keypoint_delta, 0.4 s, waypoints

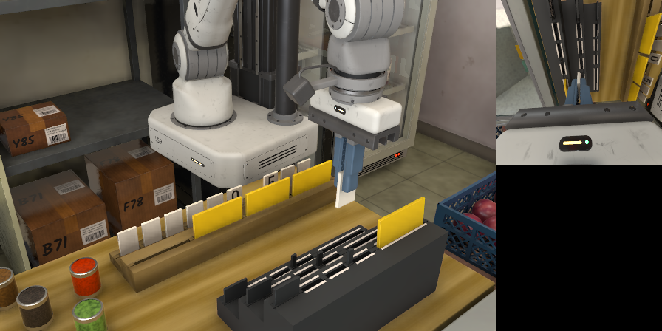R 128 350 590, 0 100 0, -60 0 80, 4. Base. Camera 558, 0 49 87, 100 1 0

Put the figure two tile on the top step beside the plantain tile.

R520523460497499502502499495 B501500500
